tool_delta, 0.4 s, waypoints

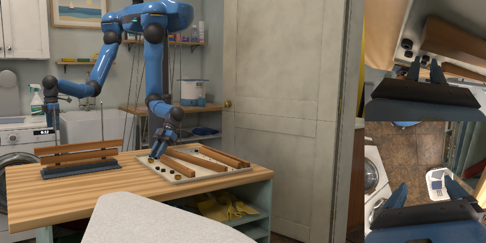R -663 294 1672, 0 100 0, 62 0 -79, 94. L -119 381 1433, -42 74 -52, 78 0 -63, 28. Base. Camera 1245, 0 16 99, 100 0 0

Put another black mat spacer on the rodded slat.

R500500500 L500500500500500500472 B500500500
